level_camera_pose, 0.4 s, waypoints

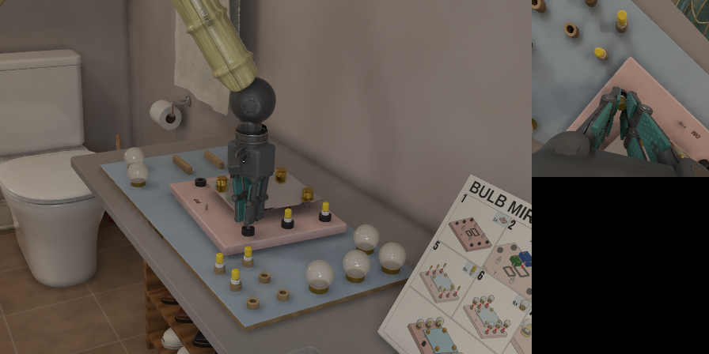R -11 569 1204, 0 100 0, -77 0 64, 12. Camera 652, 1 38 93, 100 -4 0
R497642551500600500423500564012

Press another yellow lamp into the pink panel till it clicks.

R497643551500600500423500564000
